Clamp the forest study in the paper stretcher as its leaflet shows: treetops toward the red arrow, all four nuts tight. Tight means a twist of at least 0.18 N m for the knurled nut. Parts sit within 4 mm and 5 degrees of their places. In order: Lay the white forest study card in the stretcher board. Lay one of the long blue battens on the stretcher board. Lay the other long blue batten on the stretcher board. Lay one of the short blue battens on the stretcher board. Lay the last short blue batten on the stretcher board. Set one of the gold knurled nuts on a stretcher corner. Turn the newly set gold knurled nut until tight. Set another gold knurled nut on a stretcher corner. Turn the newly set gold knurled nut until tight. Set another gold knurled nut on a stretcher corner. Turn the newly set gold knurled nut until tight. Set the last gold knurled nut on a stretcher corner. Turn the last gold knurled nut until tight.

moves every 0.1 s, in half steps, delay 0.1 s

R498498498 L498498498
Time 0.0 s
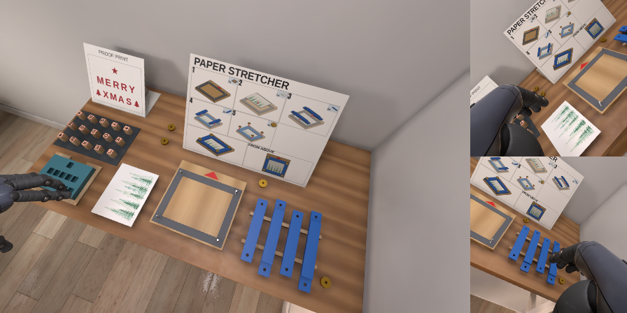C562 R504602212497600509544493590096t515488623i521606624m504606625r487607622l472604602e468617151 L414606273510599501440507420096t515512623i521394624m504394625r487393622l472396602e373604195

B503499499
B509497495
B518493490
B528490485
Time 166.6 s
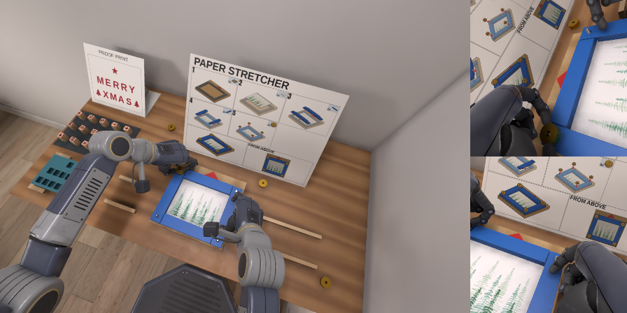C562 R501656287460590515536501593047t516504624i515589624m506543574r490540566l478539559e505613177 L464659320500600500410500457010t513470607i523436608m506456570r490459562l479459556e413616241

Rt496496499i500503500 Li501509497
Lt496498500i503501500
Lt494501500i503498500
Rt495496500 Lt496503500i502497500
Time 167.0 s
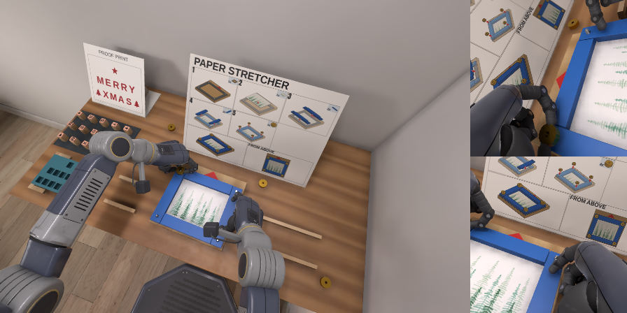C562 R501656287460590515536501593048t516503623i515589624m506543574r490540566l478539559e505613177 L464659320500600500410500457006t507468607i530439608m506456570r490459562l479459556e413616241

Rt495497500i499503500 Lt501504499i498495499
Lt509504499i493494499
Rt496497500 Lt514504500i488495500
Lt513503500i489497500
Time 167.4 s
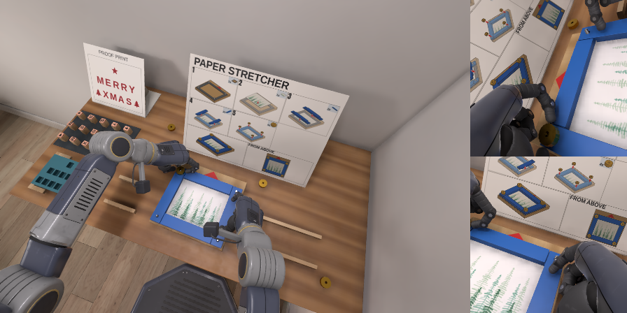C562 R501656287460590515536501593048t515503624i515589624m506543574r490540566l478539559e505613177 L464660320500600500410500457012t506471606i528433607m506456570r490459562l479459556e413616241

Lt508499500i493502500
Rt497497500 Lt503495499i498506499
Lt501492498i501509498
Lt498493498i501508498
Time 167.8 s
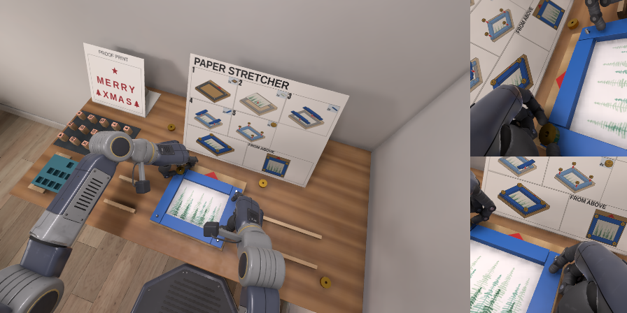C562 R501656287460590515536501593048t516503624i515590624m506543574r490540566l478539559e505613177 L464660320500600500410500457013t519472606i517433607m506456570r490459562l479459556e413616241

Rt496498499
Rt497498499 Lt497493498i502506498
Lt496493498i503506498
Lt495492498i505507498
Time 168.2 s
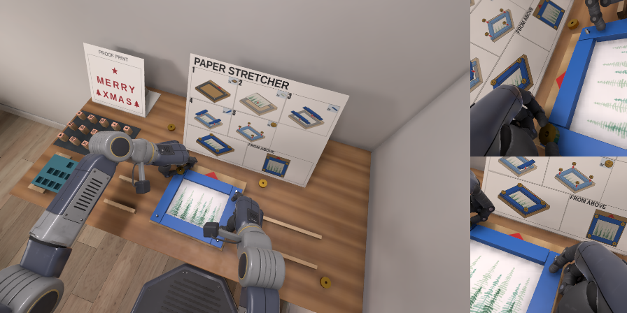C562 R501656287460590515536501593049t516503623i515590624m506543574r490540566l478539559e505613177 L464659320500600500410500457011t517471607i518435607m506456570r490459562l479459556e413616241

Rt497499500 Lt494492498i505508498
Lt495491498i504509498
Lt496490497i502509497
Ri499501499 Li501509497
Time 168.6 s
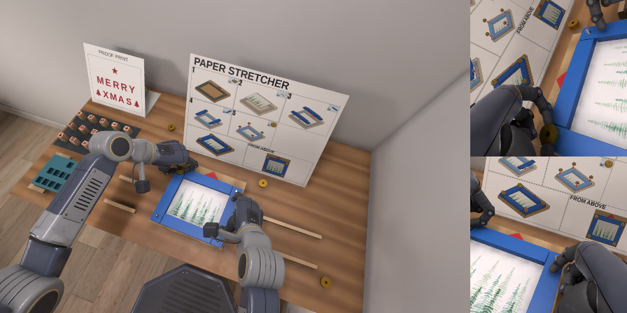C562 R501656287460590515536500593049t516503623i515590624m506543574r490540566l478539559e505613177 L464659320500600500410500457008t510469607i526437608m506456570r490459562l479459556e413616241

Lt496497499i503502499
Rt497500500 Lt495500499i503499499
Rt498500500i499500500 Lt495502499i503497499
Lt499503500i500496500
